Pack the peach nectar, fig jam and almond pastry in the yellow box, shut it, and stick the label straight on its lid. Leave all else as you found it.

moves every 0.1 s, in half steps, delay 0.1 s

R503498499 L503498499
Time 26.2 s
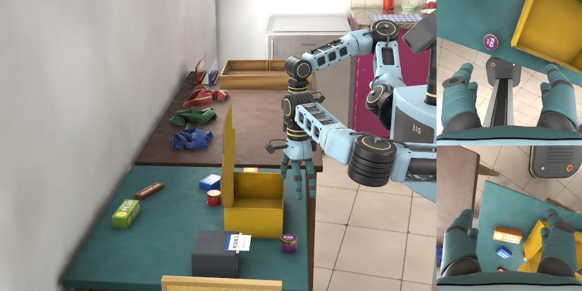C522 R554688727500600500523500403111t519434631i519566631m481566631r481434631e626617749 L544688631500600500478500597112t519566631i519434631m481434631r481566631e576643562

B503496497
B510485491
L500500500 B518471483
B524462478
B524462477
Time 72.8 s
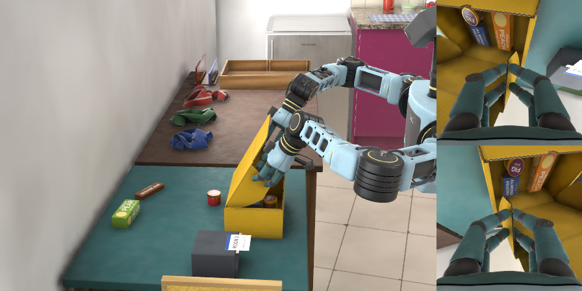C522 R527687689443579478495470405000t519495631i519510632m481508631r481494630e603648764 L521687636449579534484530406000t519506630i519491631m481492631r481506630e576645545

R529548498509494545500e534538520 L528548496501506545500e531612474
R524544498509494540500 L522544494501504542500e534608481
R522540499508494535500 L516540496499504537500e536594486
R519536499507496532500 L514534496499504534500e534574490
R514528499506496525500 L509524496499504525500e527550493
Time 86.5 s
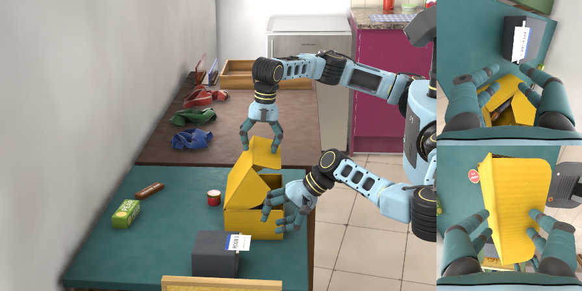C522 R521674665489599501599511492062t519461631i519539631m481539631r481461631e578632720 L523699600430570513429429503032t519524631i519476631m481476631r481524631e600657527

R521546500503500534500 L453546473489500515500
R521552500502500536500e513504545 L474536489
R518558501502500536500 L488522497498500503500
R516564500500500535500
R516564500502500532500i500499500
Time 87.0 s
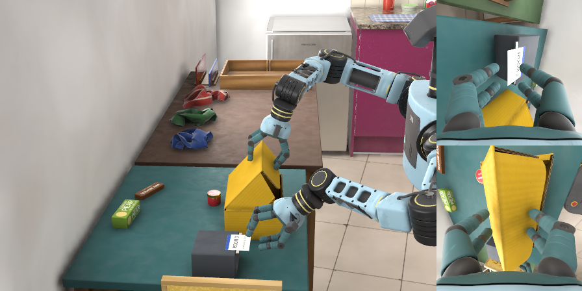C522 R523684665467594503594534492062t519461631i519539631m481539631r481461631e580633730 L515706594424565509436424507032t519524631i519476631m481476631r481524631e600659528

R516562500501498526500
R514554499
R513538501499500497500
R513522501498500480500
R511510502499500467500
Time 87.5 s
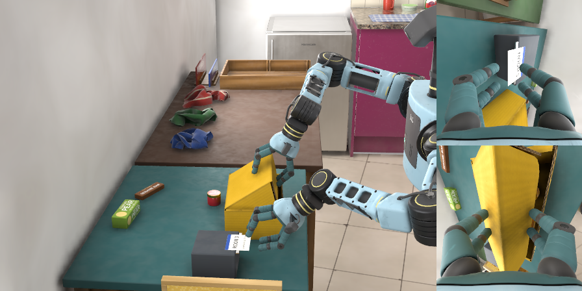C522 R526696665453588503588547493063t519460631i519540631m481540631r481460631e581637734 L514706594424564509436423508032t519524631i519476631m481476631r481524631e600659528

R508504502498500460500t500502501m500498500r500502501
R506500501496500456500 L501498503
R506500501496500456500t500502501
R509502501496500456500e488512472
R509504501497500459500t500502500m500501500r500502500e487510467
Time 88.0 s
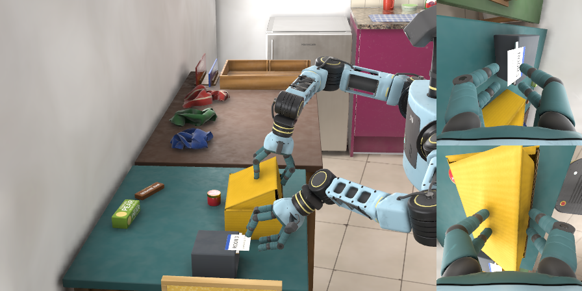C522 R528697665480598502598520492062t518461631i519539631m481539631r481461631e579639731 L514706594424564509436423508032t519524631i519476631m481476631r481524631e600659528

R509510501496500460500m500501500
R509514501496500463500
R512522500498500468500
R512528500498500476500
R512530500497500485500
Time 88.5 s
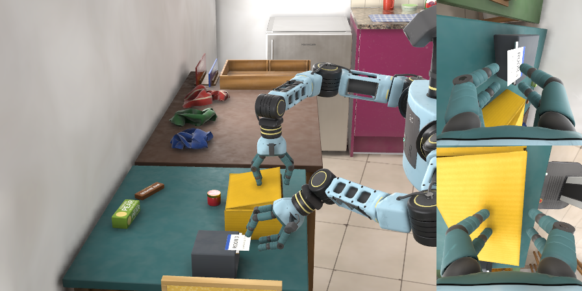C522 R530700665505600500600495492061t518461631i519539631m481539631r481461631e576643725 L514706594424564509436423508032t519524631i519476631m481476631r481524631e600659528

R511528502
R509520501
hold
hold
hold
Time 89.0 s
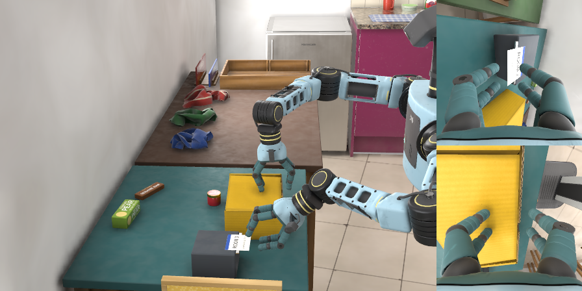C522 R532703665509600499599491492061t518461631i519539631m481539631r481461631e576646724 L514706594424564509436423508032t519524631i519476631m481476631r481524631e600659528

R504494505501498510500 L492508498
R507484509501498522500r500502500 L483516497
R509468512502500536500t501500500 L476516497e484502507
R512458514503500546500t500499500r500499500 L474510501
R514454515503500550500r500499500 L473504503
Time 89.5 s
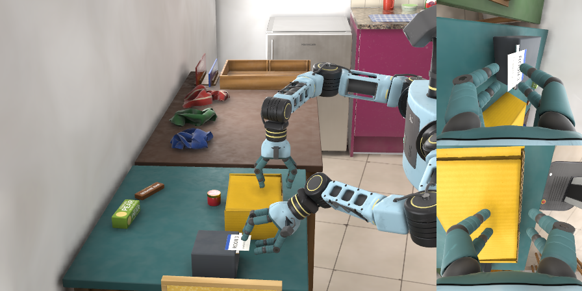C522 R532701666495600500600505492060t519462631i519539631m481539631r481462631e577643728 L511709594424564509436423507032t519524631i519476631m481476631r481524631e599660528

R513454517504500553500e528458547 L475502504
R513454526504500553500e533458550 L484500504
R512454542504500549500
R515460574503500534500
R515468604501500519500
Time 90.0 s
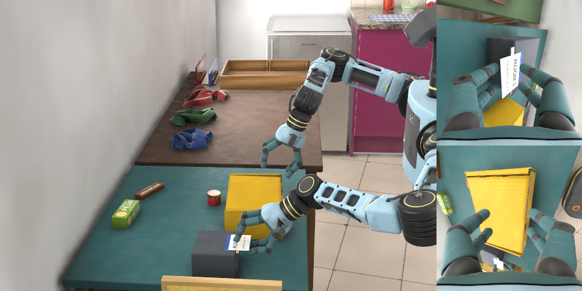C522 R533691671458591503590542493061t519461631i519539631m481539631r481461631e584635739 L507709594424564509436423508032t519524631i519476631m481476631r481524631e596661530

R513476628500500504500 L501498503
R512482637500500496500 L501498503
R511484639501500491500e588514584
R512486634502500489500e584514570
R510486617501500491500
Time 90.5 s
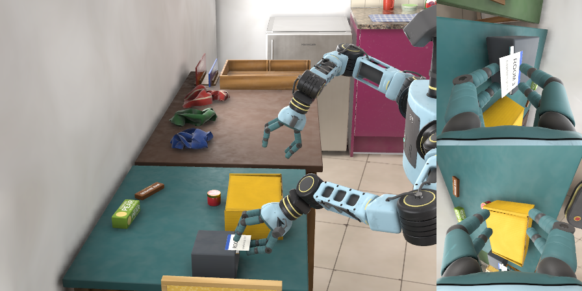C522 R536686698456590503589545493061t519461631i519539631m481539631r481461631e600636759 L507709594424564509436423508032t519524631i519476631m481476631r481524631e596661530

R510488594501500491500
R506492557
R504496528
hold
hold
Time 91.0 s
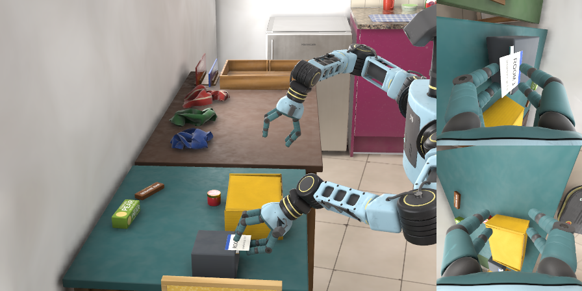C522 R537684713460592502591540493061t519461631i519539631m481539631r481461631e612638767 L507709594424564509436423508032t519524631i519476631m481476631r481524631e596661530

hold
Lt500495500i500505500m500504500r500495500
hold
Lt500495500i500505500m500504500
Lt500495500i500505500m500504500r500495500
Lt500495500i500505500m500504500
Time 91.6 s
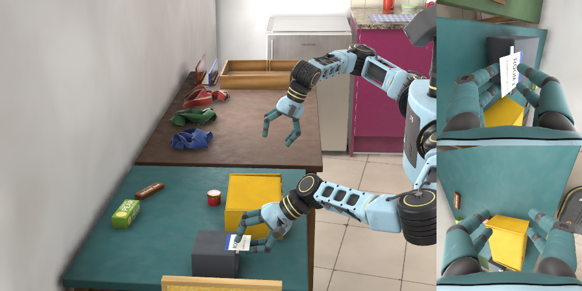C522 R537684713460592503591540493061t519461631i519539631m481539631r481461631e612638767 L507709594424564509436423508022t519519631i519480631m481479631r481520631e596661530

Lt500495500i500505500m500504500r500496500
Lt500495500i500505500m500504500r500495500
Lt500495500i500505500m500504500
Lt500495500i500505500m500504500r500495500
Lt500495500i500505500m500504500r500495500
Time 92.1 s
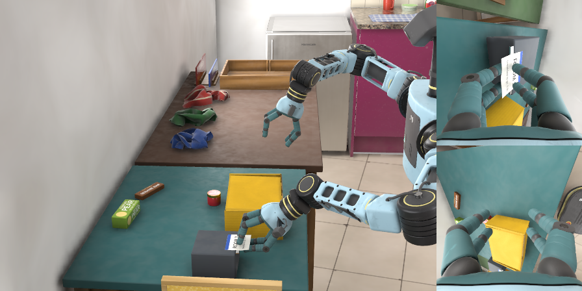C522 R537684713460592503591540493061t519461631i519539631m481539631r481461631e612638767 L507709594424564509436423508008t519511631i519488631m481485631r481514631e596661530

Lt500495500i500505500m500504500r500495500
Lt500496500i500505500m500504501r500495500
L502496501t500499500i500504500m500504501r500495500
L497488501i500500499m500504500
L493476500i500500499m500506500
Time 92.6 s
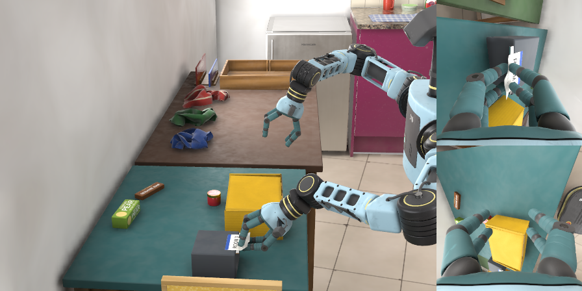C522 R537684713460592503591540493061t519461631i519539631m481539631r481461631e612638767 L507709594424564509436423508000t519506632i519492632m481490631r481507631e596661530

L483466502t500495498i500507497m500505498r500496498
L475460504t500492497i500515494m500511495r500492496
L465456505t500491496i500521491m500519490r500489494
L464452507
L472442504i500516493m500516492
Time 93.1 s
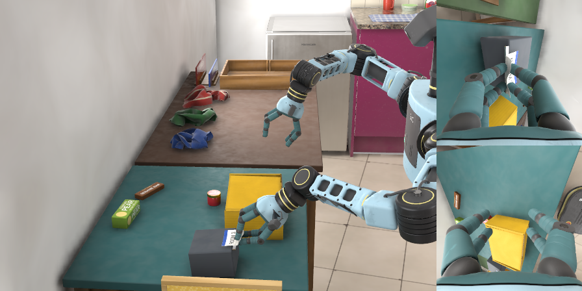C522 R537684713460592503591540493061t519461631i519539631m481539631r481461631e612638767 L503703595424565509436424508000t519503631i519492632m481491632r481503630e594660531

L486434508m500514493
L507438536
L523452571500500500500
L532470607499498497500e434500549
L535484625e421502567
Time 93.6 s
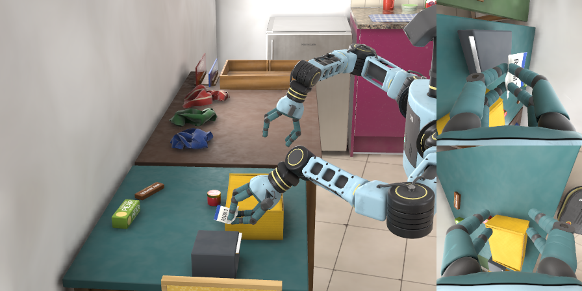C522 R537684713460592503591540493061t519461631i519539631m481539631r481461631e612638767 L501691600424564509436423507000t519504631i519492632m481492631r481503630e589658534

L535492634499496497500e415504582
L536496637500496496500
L538496636
L538496636500498496500
L537496635500498496500i500516492r500492497
